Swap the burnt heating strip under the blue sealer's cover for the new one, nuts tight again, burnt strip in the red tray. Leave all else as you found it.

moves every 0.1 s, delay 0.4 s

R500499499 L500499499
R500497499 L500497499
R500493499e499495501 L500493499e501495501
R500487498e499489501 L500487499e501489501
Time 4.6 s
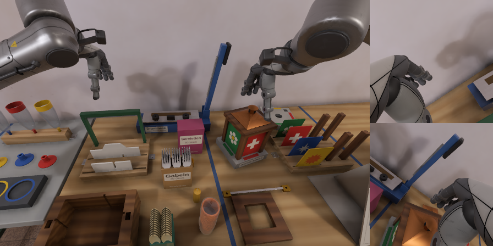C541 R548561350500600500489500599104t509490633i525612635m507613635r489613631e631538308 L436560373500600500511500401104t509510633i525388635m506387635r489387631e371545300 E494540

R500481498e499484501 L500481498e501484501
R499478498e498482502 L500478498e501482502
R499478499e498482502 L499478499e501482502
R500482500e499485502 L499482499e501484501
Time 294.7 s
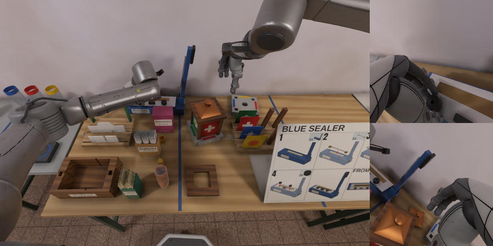C551 R534579364500600500485500599064t512511634i526591635m507591636r489543571e621528312 L444640405502600500591498458031t515473635i526426635m507426635r489457571e410585325 E502550

L499499498500550500500t501493497i499504498m500504497
L499499498500554500500t502484494i498507497m500507496r500500497
L499499499501554500500t502478492i498512496m500511496e452484481
L500498499501555499500t502479493r500500497
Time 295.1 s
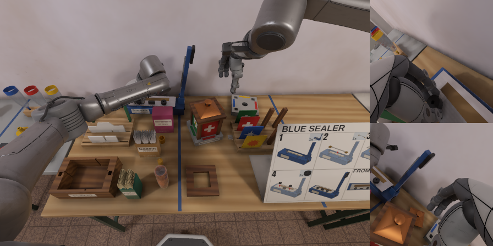C551 R534580364500600500485500599064t512511634i526591635m507591636r489543571e621528312 L444639405500600500591500459021t515467635i526430636m507431636r489457571e410585325 E502550

L500498499500555499500t502480493r500500497
L500498499500555499500t502480493r500500497e471477488
L501498499500554499500t502480493r500500497
L501498499500553498500t501480493r500499497e491461506
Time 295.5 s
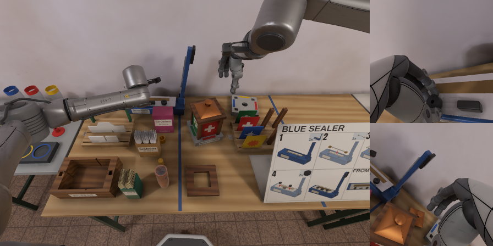C551 R534580364500600500485500599064t512511634i526591635m507591636r489543571e622528312 L444640405499600499524500403018t516465634i526430635m507431635r489457568e390579318 E502550

L501498499500547498500t501480493r500499497
L501498499500539499500t501480493r500499497
L501498500500535500500t501480493r500499498
L501497500500535500500t501480493e518515511
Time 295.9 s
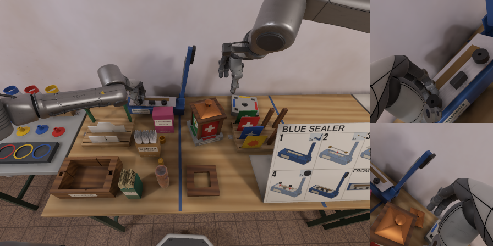C551 R534580364500600500485500599064t512511634i526591635m507591636r489543571e622528312 L444640405499600499456499410018t516465634i526430635m507431635r489456564e381566315 E502550

L501498499500537500500t501480493r500498499
L501498499499544500500t501479493
L501498499499549500500t501484495i498508498m500507497
L502498498499540499500t500495498i499503499m500502499r500501500
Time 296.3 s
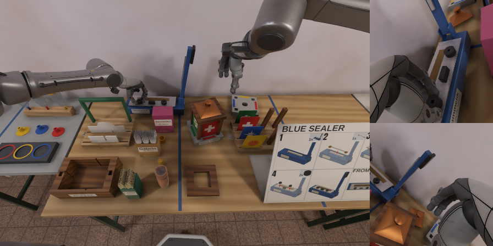C551 R534579364500600500485500599064t512511634i526591635m507591636r489543571e621528312 L443640406499600500416499446018t516466634i526430635m507432635r489455561e384560319 E502550

L502498497499526500500t500501500i500499500m500499500r500501501
L501498497499514501500
Lt500499500m500499500
L500498497t500499500i500499500m500499500
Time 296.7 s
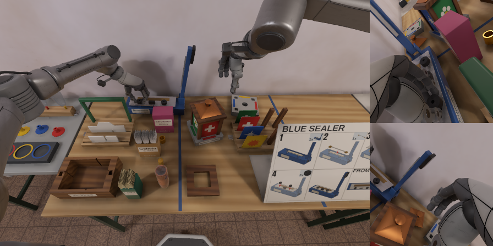C551 R534580364500600500485500599064t512511634i526591635m507591636r489543571e621528312 L444640406501600501400501506019t516467634i526430635m507432635r489453560e401567328 E502550

Lt500501499i500497500m500497500
Lt500502499i500497500m500495500
Lm500497500
L500499498500496500500i500501500
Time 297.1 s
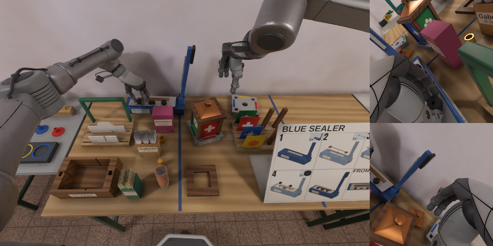C551 R534579364500600500485500599064t512511634i526591635m507591636r489543571e621528312 L444640406500600500402500518023t515469634i526429635m507430635r489454561e406567330 E502550

L499499499500478501500i500501500
L498499498500458501500
L499499497501452500500t500501500m500499500r500501501e450491473
L500498497501455499500i500499500r500502505
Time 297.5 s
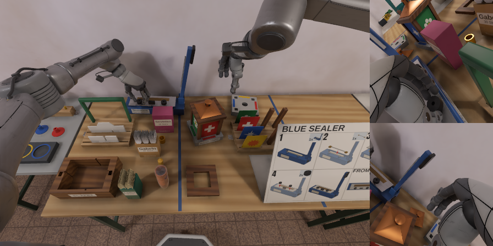C551 R534580364500600500485500599064t512511634i526591635m507591636r489543571e621528312 L444639406500600500401500516028t515471633i526426635m507427635r489454561e406567330 E502550

L501498498501459499500r500502507
L502499498501461499500t500501500r500501506
L502499498501462499500t500501500r500500505e488509488
L502499498502462499500t500501500r500500503
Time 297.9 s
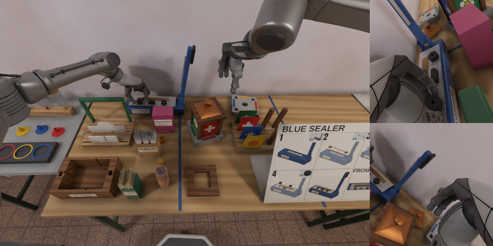C551 R534579364500600500485500599064t512511634i526591635m507591636r489543571e622528312 L444640406498600499411498455029t515472633i526427635m507426635r489455563e387563320 E502550

L500499498502459500500t500501500
L501499499501453500500t500500501
L501499500501448500500t500500501
L501499500501446501500
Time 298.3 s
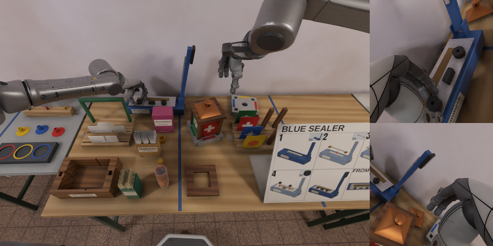C551 R534580364500600500485500599064t512511634i526591635m507591636r489543571e621528312 L444640405500600499449499414030t515473633i526426635m507426635r489456570e380565315 E502550

L501499500501445501500e538522518
L501499500501445501500
L500498500500446502500
L500498499500446502500e557514522
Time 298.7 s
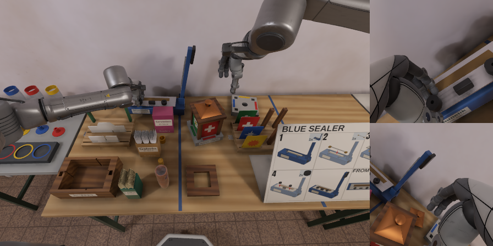C551 R534580365500600500485500599064t512511634i526591635m507591636r489543571e622528312 L444640405501600499519499402031t515473634i526426635m507426635r489456571e387578315 E502550

L501498499500448502500t500497500i500501500m500501500
L501498498499460502500t501494500i500505500m500505500
L500499497499480502500t501491500i500508500m500508500
L499498498500512501500t502490500i500510500m500510500e490496499
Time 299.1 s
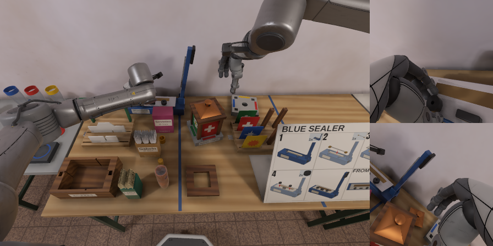C551 R534580364500600500485500599064t512511634i526591635m507591636r489543571e621528312 L444640406502600500583499445031t515473634i526426635m507426635r489456571e406585323 E502550

L499499498500539500500t500500499i499501500m500501500
L499499498500551500500t501492497i498503498m500504497r500500499
L499500498500554500500t502483494i498506497m499507496r500500497e451487482
L500499499500554499500t502478493i498510497m499510496
